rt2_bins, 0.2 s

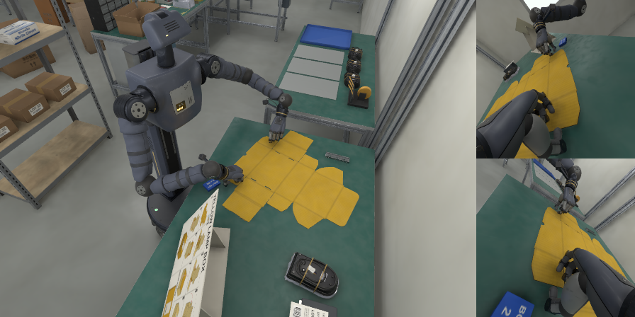R 436 -43 806, 3 10 -99, 25 96 10, 18, tips 17 24 106, 17 70 108, 6 43 74, -10 40 66, -21 39 60. L 430 314 805, 2 -10 -99, -27 96 -10, 18, tips 17 -24 107, 17 -70 108, 6 -44 75, -10 -40 66, -21 -39 59. Base. Camera 911 -683 1797, -40 56 -72, 80 60 2

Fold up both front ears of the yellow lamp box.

0 128 128 118 128 128 128 207 128 128 128 128 128 128 128 128 128 128 128 128 128 128 128 128 127 118 128 128 128 209 128 128 128 128 128 128 128 128 128 128 128 128 128 128 128 128 128 128
